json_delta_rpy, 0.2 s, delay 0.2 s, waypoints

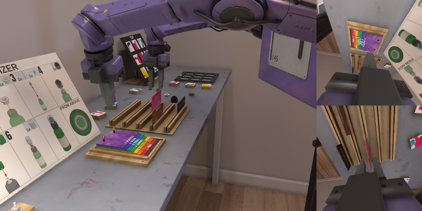R 433 -385 973, 1 0 -100, 91 -41 0, 25. L 594 -35 1028, -13 -27 -96, 91 -42 0, 0. Base. Camera 553 752 1273, -11 -94 -32, -99 11 -1

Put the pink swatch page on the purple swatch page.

{"right": {"position": {"x": 0.1, "y": -0.2, "z": -18.2}, "rotation": {"roll": -0.1, "pitch": 0.0, "yaw": 0.0}}, "left": {"position": {"x": -0.2, "y": 0.7, "z": 0.1}, "rotation": {"roll": 0.2, "pitch": -0.4, "yaw": -0.1}}}
